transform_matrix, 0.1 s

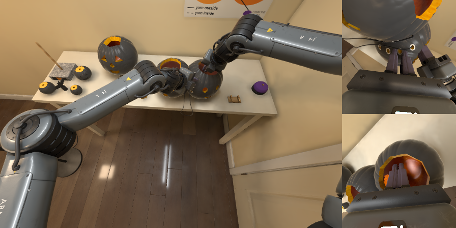R 671 -304 156, 50 -1 -87, -55 -78 -30, 4. L 601 -215 159, 39 -67 -63, 39 -50 77, 13. Base. Camera 222 -15 635, 45 -11 -89, -24 -97 0
right matrix: 0.674 -0.547 0.496 0.671 -0.626 -0.780 -0.009 -0.304 0.392 -0.304 -0.868 0.156; gripper: 0.004
left matrix: 0.835 0.394 0.386 0.601 0.546 -0.497 -0.674 -0.215 -0.074 0.773 -0.630 0.159; gripper: 0.013
base: 0.000 0.000 0.000

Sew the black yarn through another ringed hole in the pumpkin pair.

right matrix: 0.694 -0.591 0.411 0.674 -0.677 -0.730 0.092 -0.294 0.246 -0.342 -0.907 0.143; gripper: 0.000
